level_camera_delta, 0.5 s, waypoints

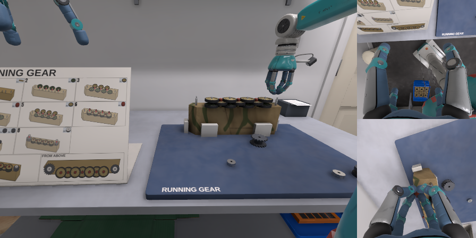R 376 103 568, 0 100 0, -86 1 -51, 7, tips 0 -8 123, 9 0 122, 0 12 123, -12 0 122. L -193 -35 190, 0 100 0, 73 0 68, 126, tips 0 73 123, 73 0 123, 0 -73 123, -73 0 123. Base. Head -43 21. Camera 1078, 0 36 93, 100 0 0

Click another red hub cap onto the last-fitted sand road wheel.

R440487454499471501493t500507497i493501497m499487493r510501494 L500500500500500500500 B500500500
